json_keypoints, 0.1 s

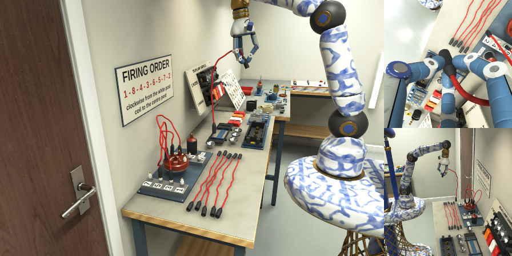R 421 -118 502, -14 1 -99, 99 -5 -14, 10, tips 0 -12 145, 12 7 145, -10 7 146. Base. Camera 271 894 623, 32 -87 -37, -94 -34 -3
{"arm": {"points": [437.7, -119.2, 620.3, 405.6, -117.5, 503.7, 435.5, -119.1, 499.4], "thumb": [0.0, -12.4, 144.9], "index": [12.4, 7.5, 145.5], "middle": [-10.5, 6.7, 145.7]}, "base": [0.0, 0.0, 0.000]}

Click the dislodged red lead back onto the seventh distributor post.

{"arm": {"points": [435.1, -122.0, 605.0, 394.7, -112.3, 489.9, 440.8, -122.5, 482.8], "thumb": [1.0, 10.6, 130.7], "index": [-24.6, -11.5, 111.5], "middle": [25.5, -10.4, 114.7]}, "base": [0.0, -0.1, 0.000]}
